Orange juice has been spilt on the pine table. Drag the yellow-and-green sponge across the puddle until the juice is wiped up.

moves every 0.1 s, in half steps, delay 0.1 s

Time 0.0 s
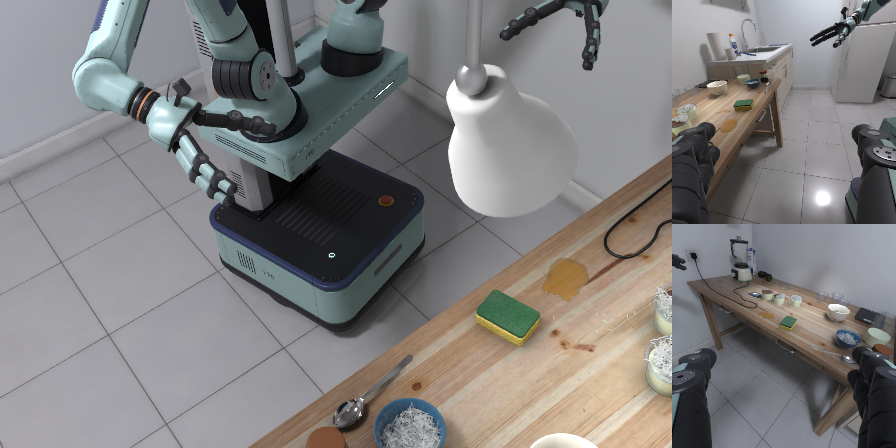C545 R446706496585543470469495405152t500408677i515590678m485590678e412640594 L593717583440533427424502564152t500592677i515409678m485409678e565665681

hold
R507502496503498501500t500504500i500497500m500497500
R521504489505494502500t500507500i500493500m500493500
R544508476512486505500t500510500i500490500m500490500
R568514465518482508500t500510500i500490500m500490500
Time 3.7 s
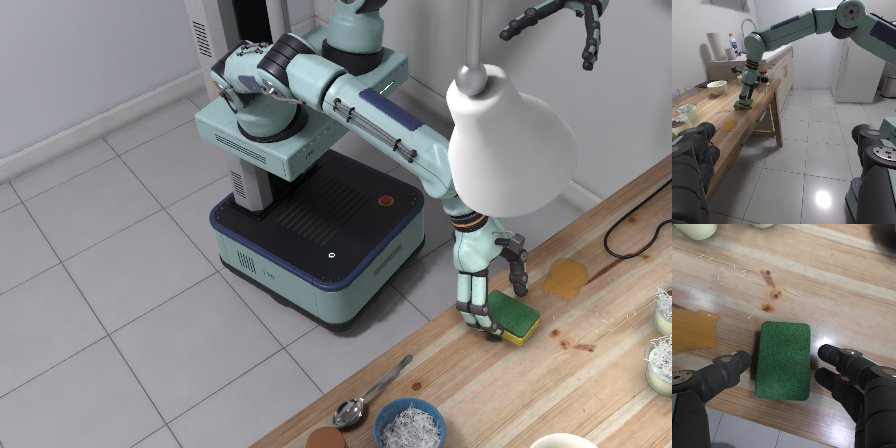C545 R554763452532591473436500424076t500450677i515549678m485549678e468687531 L593717583440533427424502564152t500592677i515409678m485409678e565665681

R503508496t500503500i500497500m500497500
Rt500505500i500495500m500495500
Rt500506500i500493500m500493500
Rt500509500i500490500m500490500
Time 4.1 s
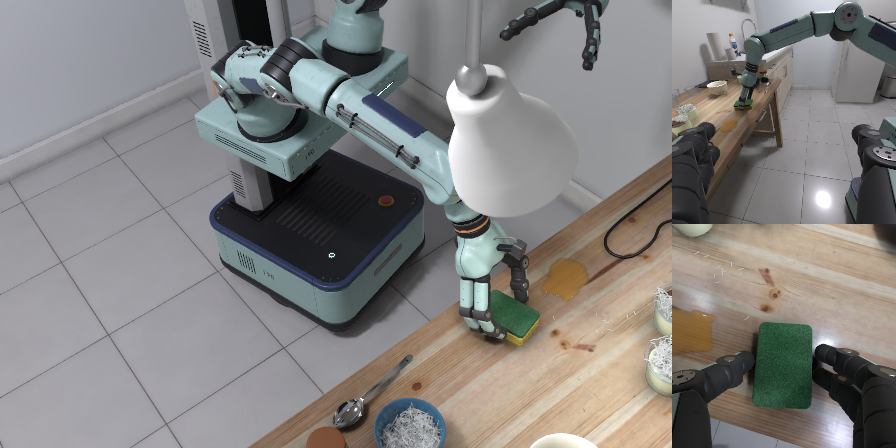C545 R554764452532591473435500424065t500456677i515543678m485543678e468688531 L593717583440533427424502564152t500592677i515409678m485409678e565665681

Rt500502500i500498500m500498500
Rt500507498i500495499m500495499
Rt500512497i500492498m500491498
Rt500514497i500490498m500489498
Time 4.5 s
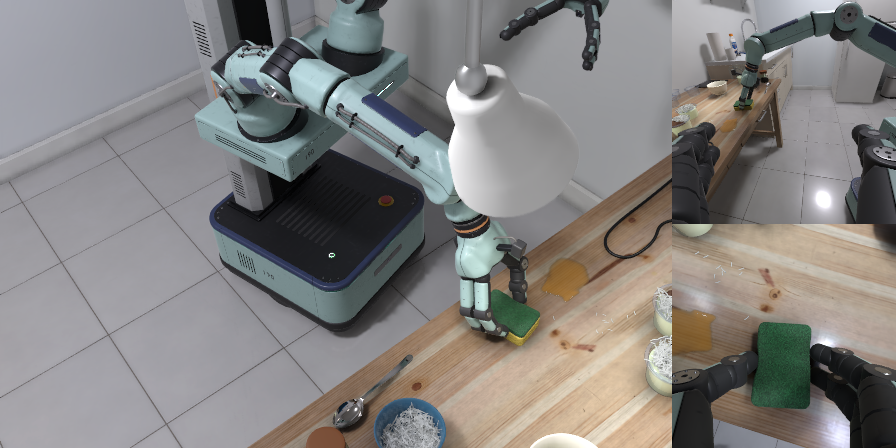C545 R554764452532591472435500424054t500462676i515537677m485538678e468688531 L593717583440533427424502564152t500592677i515409678m485409678e565665681

hold
Rt500510498i500492499m500491499
Rt500509499m500491499
R500498500t500507499m500492499
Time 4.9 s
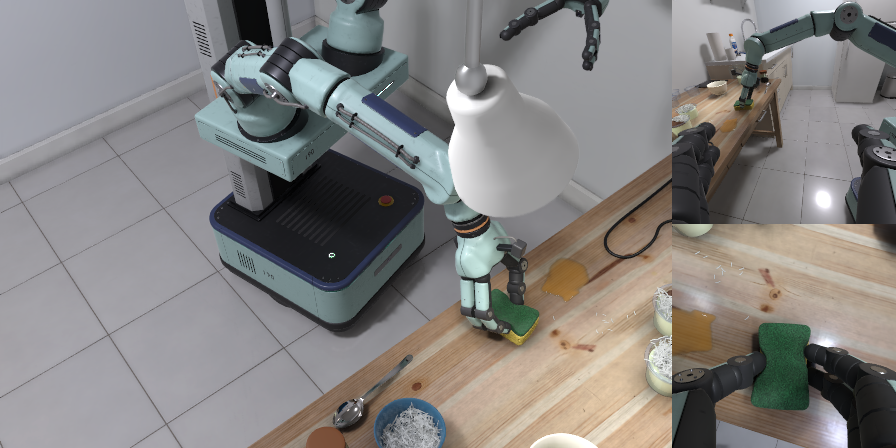C545 R554764452532591472435500424042t500468675i515532677m485533677e468688531 L593717583440533427424502564152t500592677i515409678m485409678e565665681

R504484503500502500500t500505500i500496500m500494500
R510466506500504500500t500503500i500498501m500496500
R525452512500506500500t500502500m500497500
R540454519500508500500t500502500i500499500
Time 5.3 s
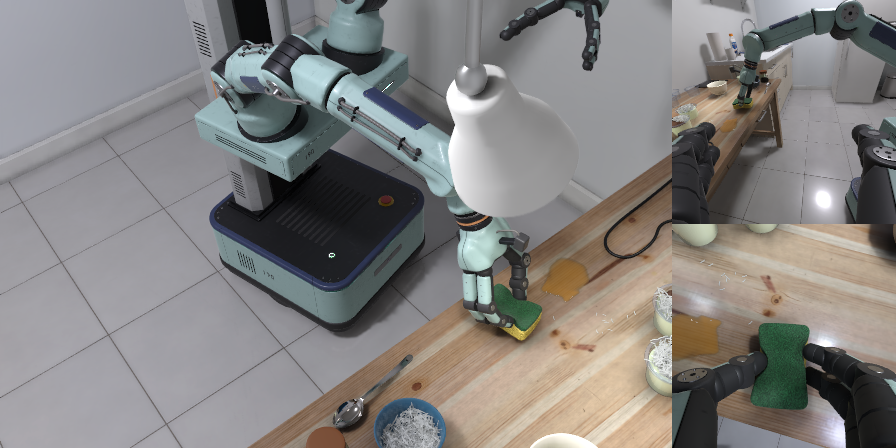C545 R557758453532590472433500425041t500468676i515531678m485533678e470687533 L593717583440533427424502564152t500592677i515409678m485409678e565665681

R558482527500510500500t500502500m500497500
R568512533500510500500t500502500i500499500m500498500
R556530527500508500500
R534532516500506500500t500502499i500499500
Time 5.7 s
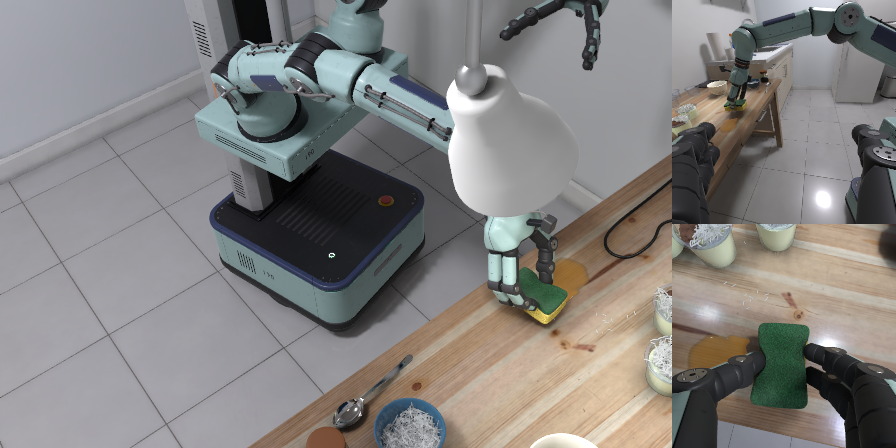C545 R569759459530591470429500430044t500466677i515532678m485534679e481691537 L593717583440533427424502564152t500592677i515409678m485409678e565665681

R515518506
hold
hold
Ri500499500
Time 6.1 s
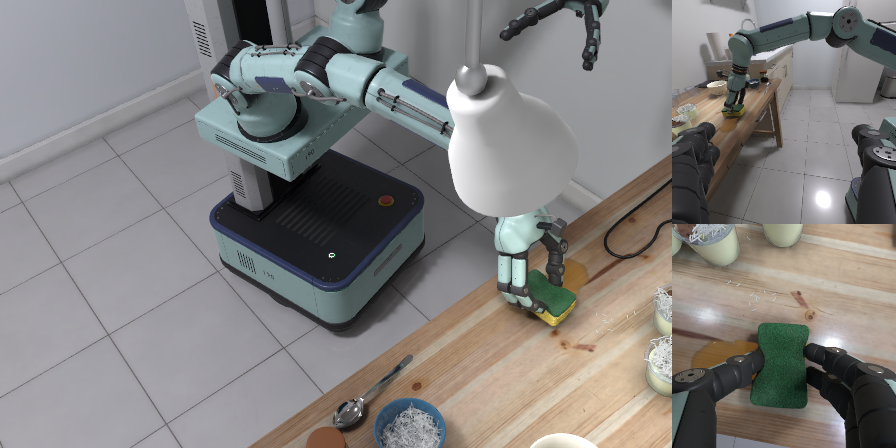C545 R571761459529591470428500431046t500465677i515532678m485534679e482693537 L593717582440533427424502564152t500592677i515409678m485409678e565665681

R500502500t500503500
R506510506
R513518511
R520520516m500498499
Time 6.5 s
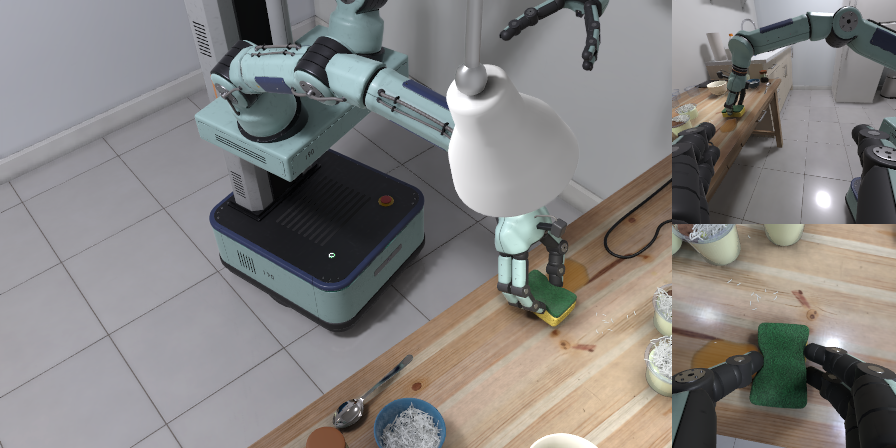C545 R572762460529591470428500431047t500464677i515533678m485534679e483693537 L593717582440533427424502564152t500592677i515409678m485409678e565665681

R525516521
R532510530
R541506537
R544504542e524508514
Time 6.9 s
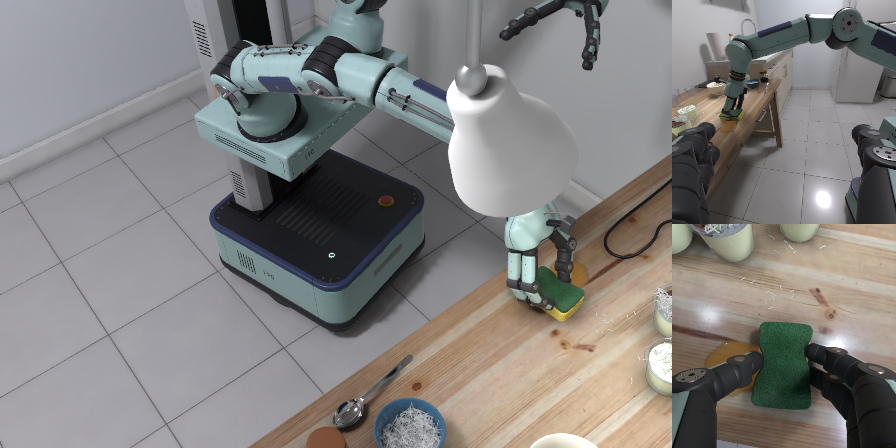C545 R578765466529591469428500431048t500465677i515534679m485536678e487694540 L593717583440533427424502564152t500592677i515409678m485409678e565665681

R545502544
R545504544
R543504545500500500500
R533502544
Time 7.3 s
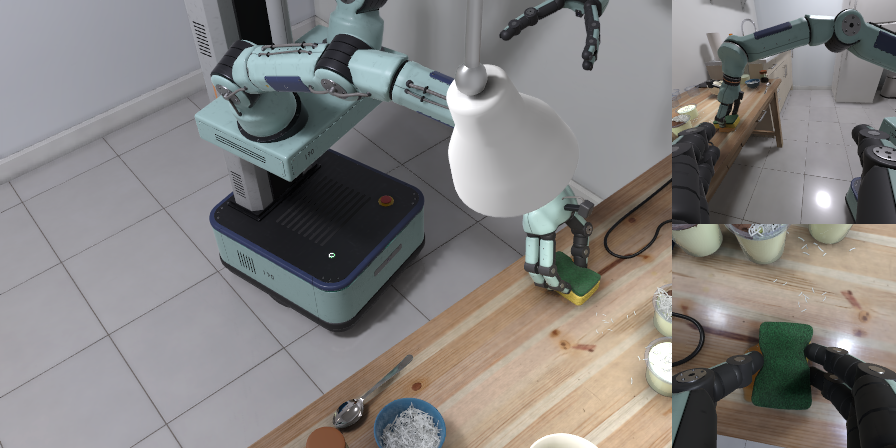C545 R587765473529591469428500431048t500465677i515534679m485536678e491695543 L593717583440533427424502564152t500592677i515409678m485409678e565665681

R517502539
R493502520
R472504499
R460502476
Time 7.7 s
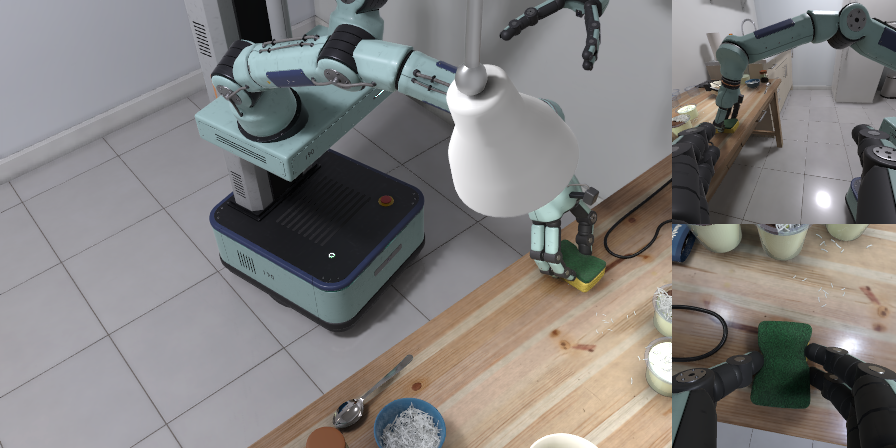C545 R587765479529590469428500431048t500464677i515534679m485535678e491691545 L593717583440533427424502564152t500592677i515409678m485409678e565665681

R455502463
R455502454
R455500454 L500500500
R455494454m500497500
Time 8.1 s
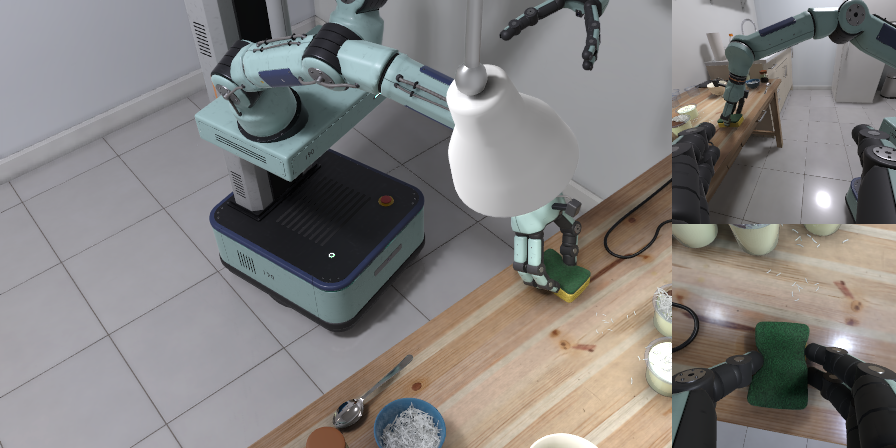C545 R579765472530590469428500431047t500464677i515533679m485534678e486689542 L593717583440533427424502564152t500592677i515409678m485409678e565665681

R453484455
R450468454
R451458456
R460460465
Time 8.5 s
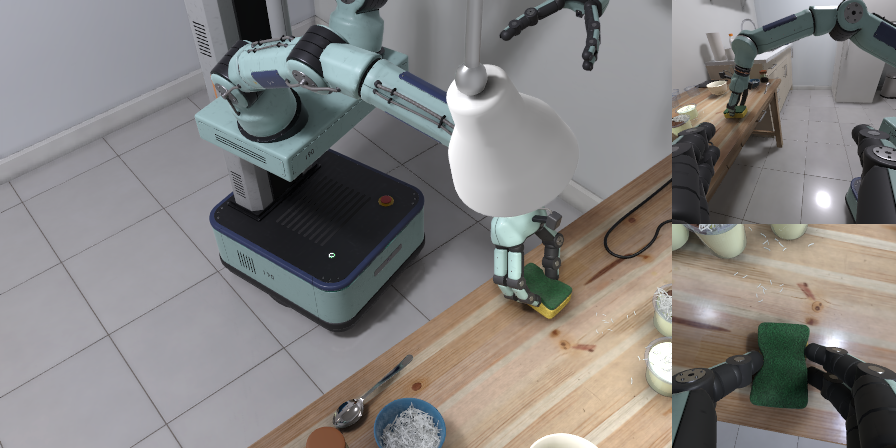C545 R569761463529591469428500431048t500464677i515533679m485535679e480687539 L593717583440533427424502565152t500592677i515409678m485409678e565665681

R472472474 L500500500
R486486487
hold
hold
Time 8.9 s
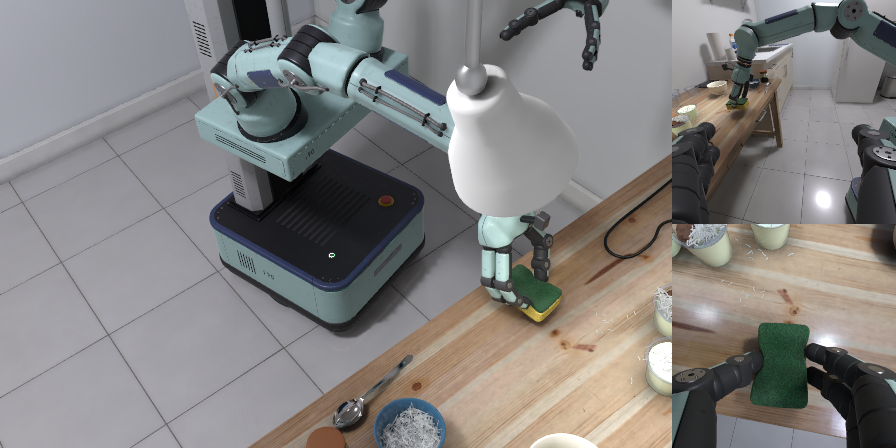C545 R564756458530591469428500431048t500464677i515533679m485535679e476686537 L593717583440533427424502564152t500592677i515409678m485409678e565665681

hold
hold
hold
hold
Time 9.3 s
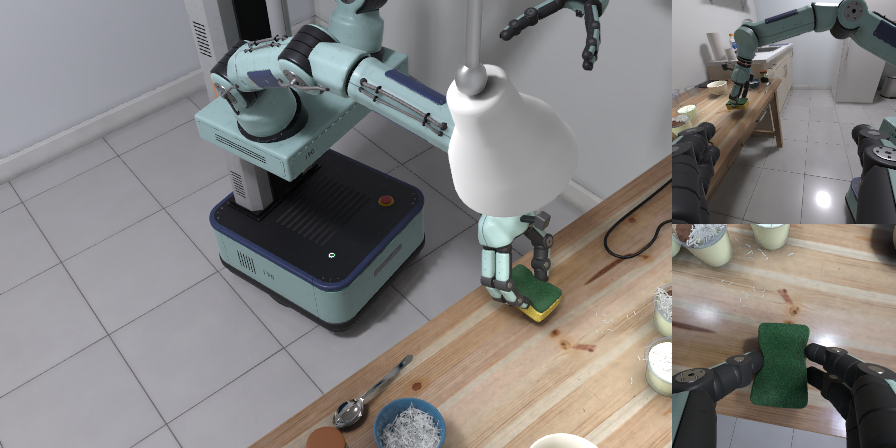C545 R564756458529591469428500431048t500464677i515533679m485535679e476686537 L593717583440533427424502564152t500592677i515409678m485409678e565665681

hold
R497500499
R489498492500496500500
R478498485500492500500
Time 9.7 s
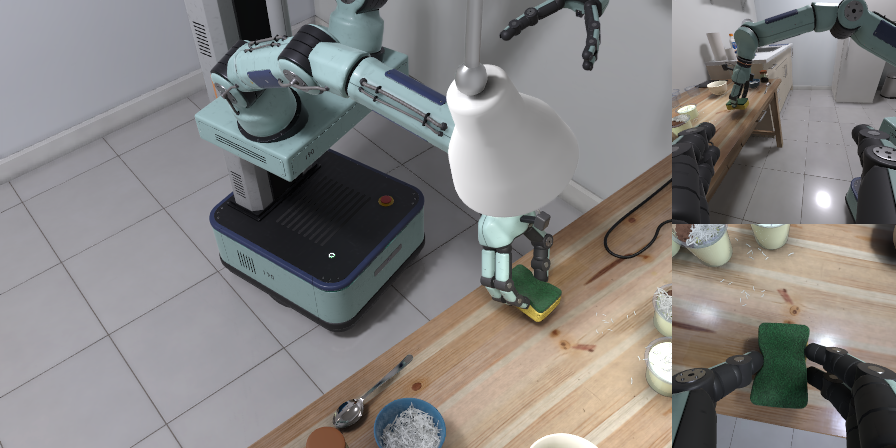C545 R563756458530591470429500430048t500464677i515533679m485535679e475686537 L593717583440533427424502564152t500592677i515409678m485409678e565665681

R467504477500486500500
R462514473500484500500
R466526475e468510474
R477534483e475512479
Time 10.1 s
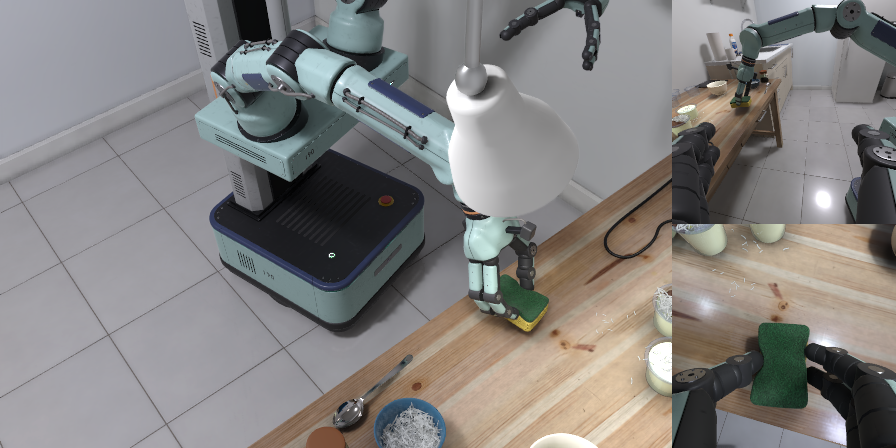C545 R556758453532591472435500424048t500464677i515533679m485535679e469687532 L593717582440533427424502564152t500592677i515409678m485409678e565665681

R486534492e487510489
R493528495500498500500e494506494
R496516497
hold
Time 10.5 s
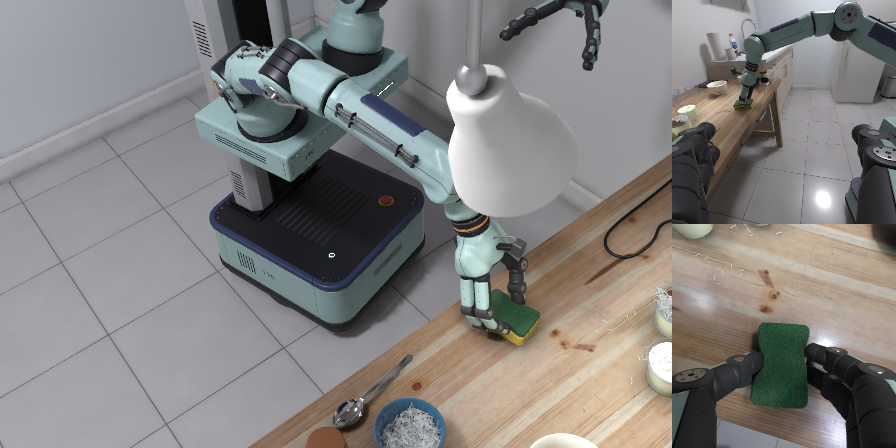C545 R554764451532591473436500424048t500464677i515533679m485535679e467688531 L593717583440533427424502564152t500592677i515409678m485409678e565665681

hold
hold
hold
Rt500503499
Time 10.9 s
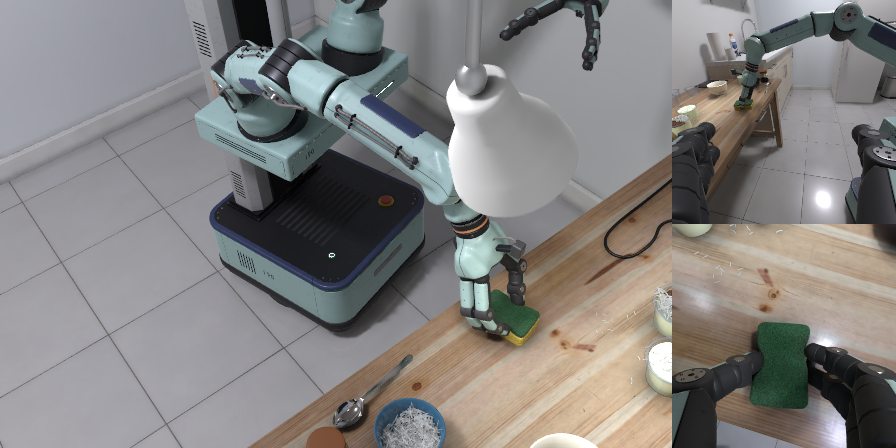C545 R554764451532591473436500424048t500464677i515533679m485535679e467688531 L593717583440533427424502564152t500592677i515409678m485409678e565665681

R500498500t500498500i500503500m500501500
Rt500491500i500510500m500509500
R500498500t500487499i500514499m500513499
Rt500488499i500513499m500512499
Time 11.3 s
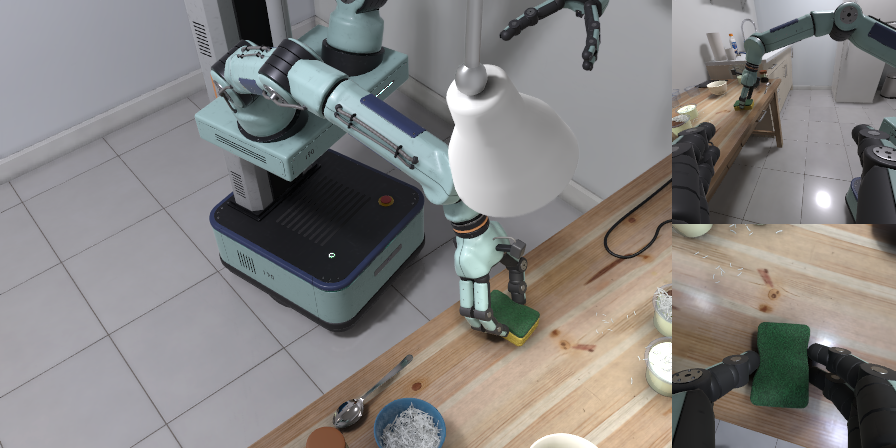C545 R554764451532591473436500424063t500456677i515541678m485542679e467688531 L593717583440533427424502564152t500592677i515409678m485409678e565665681

R500496500t500493499
R496486505i500503500m500503500
R490472510
R480450518
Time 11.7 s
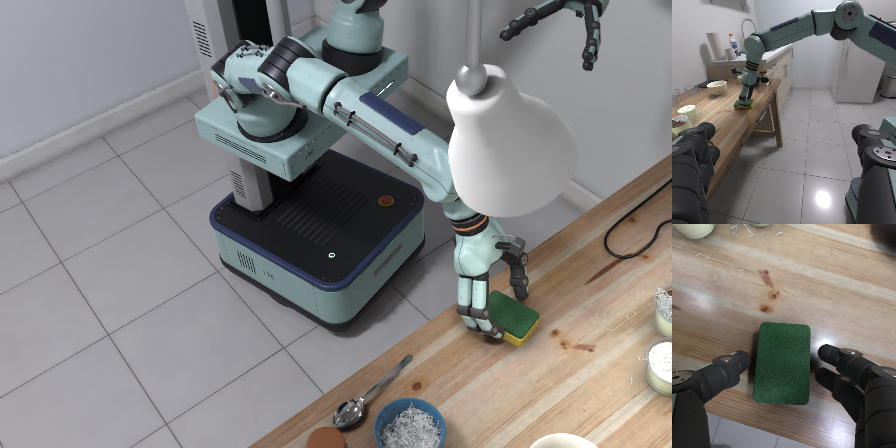C545 R553762452532591473436500424077t500449676i515549678m485549678e467688531 L593717582440533427424502564152t500592677i515409678m485409678e565665681

R471434522t500499500i500502500m500502500
R460426531t500495500i500505500m500505500
R451428540
R448434542
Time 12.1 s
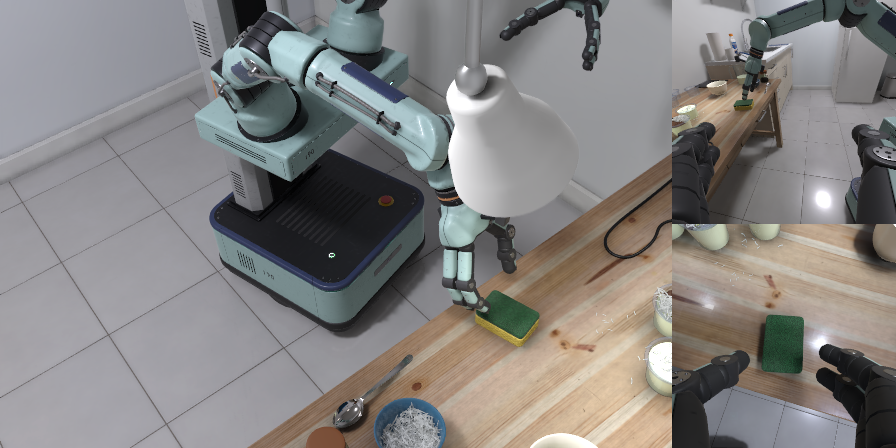C545 R545747459533590472435500424084t500446676i515552678m485553678e457673537 L593717582440533427424502565152t500592677i515409678m485409678e565665681

R451442540
R463458532
R475474521
R487488509
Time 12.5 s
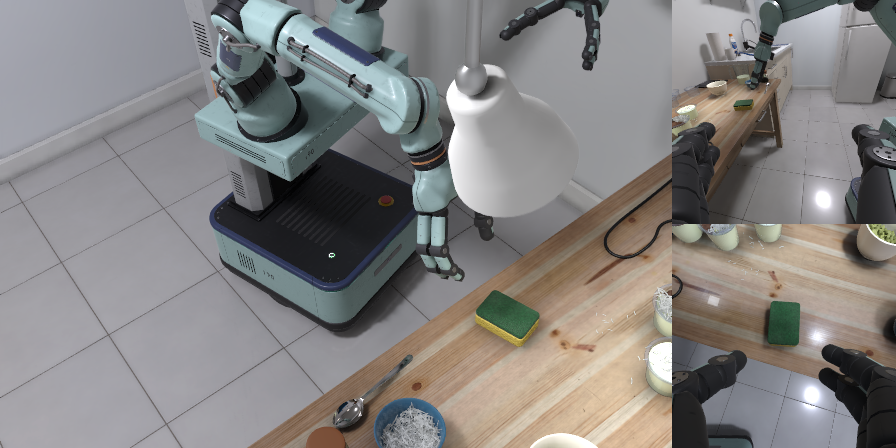C545 R537737465533590472436500424087t500445676i515553678m485554678e449664544 L593717583440533427424502565152t500592677i515409678m485409678e565665681

hold
R500500500
hold
hold
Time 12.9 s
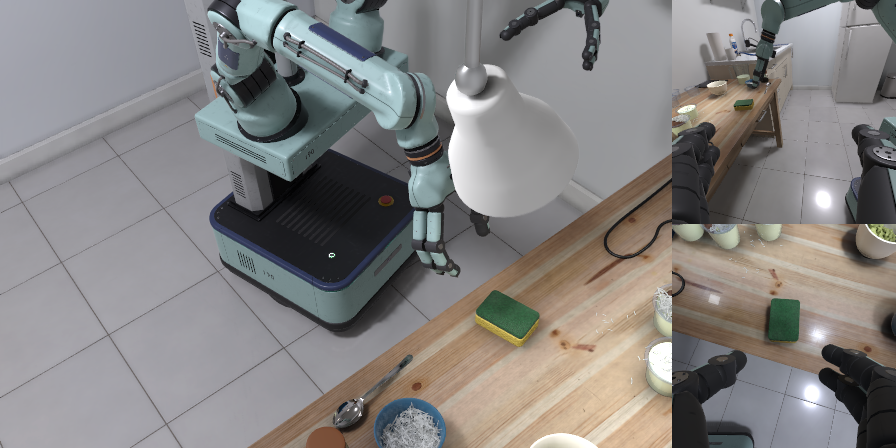C545 R536737466532591473436500424087t500445676i515553678m485554678e448664544 L593717583440533427424502564152t500592677i515409678m485409678e565665681

hold
hold
hold
hold
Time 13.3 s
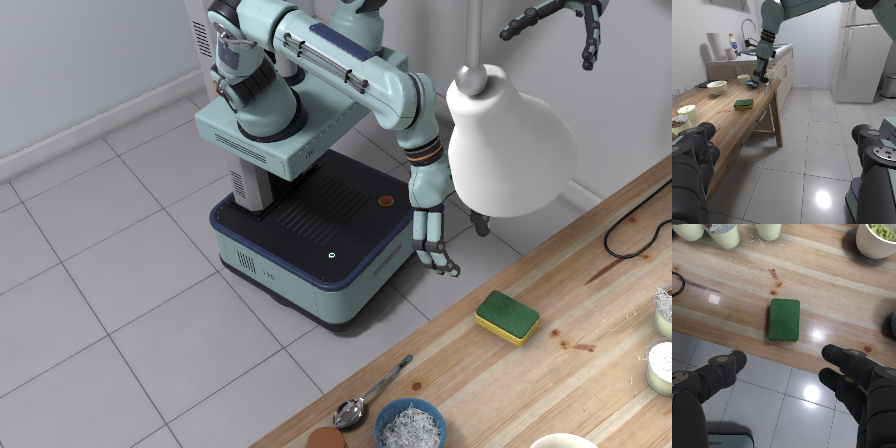C545 R537737466532591473436500424087t500445676i515553678m485554678e448664544 L593717583440533427424502564152t500592677i515409678m485409678e565665681

hold
hold
hold
hold
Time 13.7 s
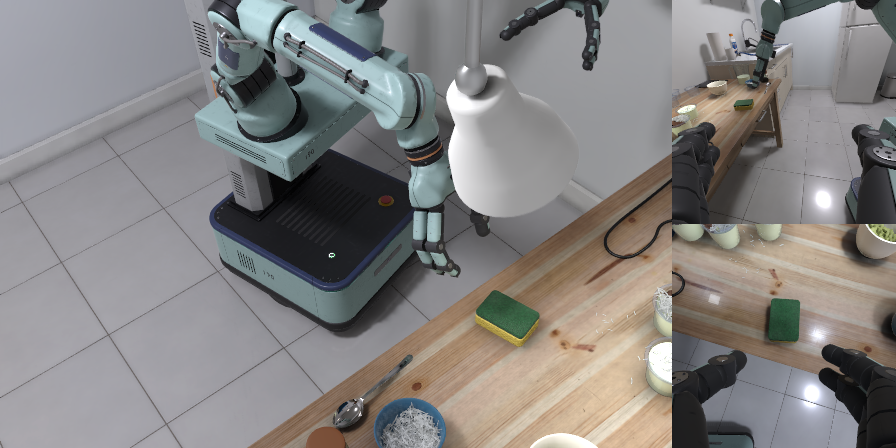C545 R537737466532591473436500424087t500445676i515553678m485554678e448664544 L593717583440533427424502564152t500592677i515409678m485409678e565665681

hold
hold
hold
hold
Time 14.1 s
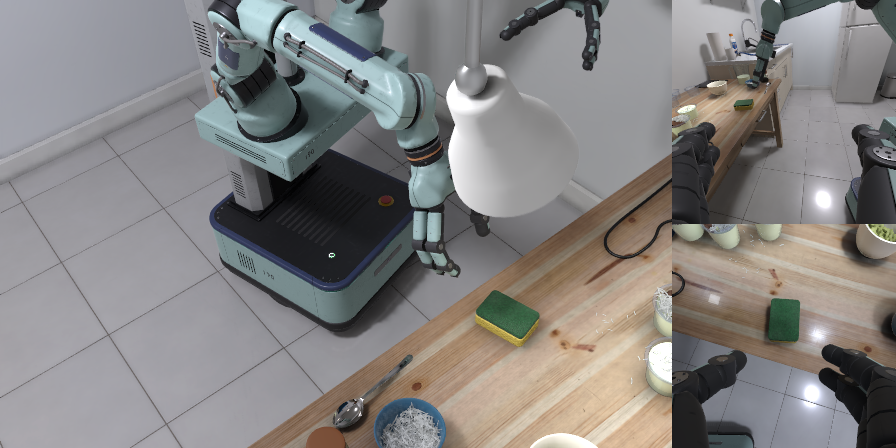C545 R537737466532591473436500424087t500445676i515553678m485554678e448664544 L593717583440533427424502564152t500592677i515409678m485409678e565665681

hold
hold
hold
hold
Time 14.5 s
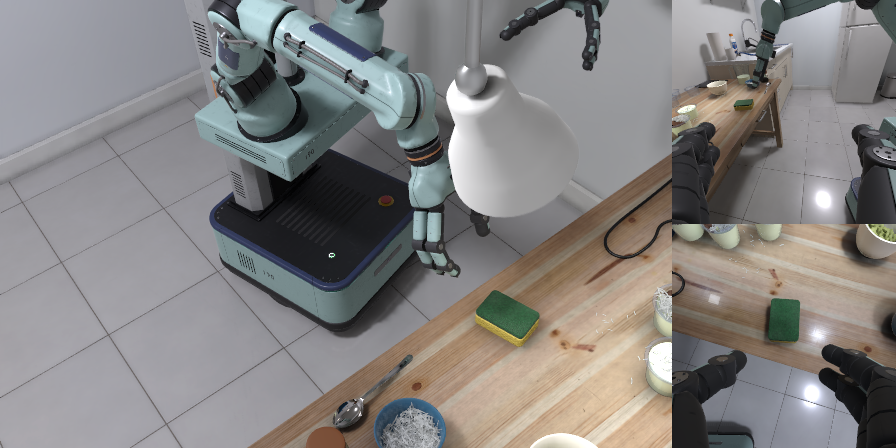C545 R537737466532591473436500424087t500445676i515553678m485554678e448664544 L593717583440533427424502564152t500592677i515409678m485409678e565665681

done
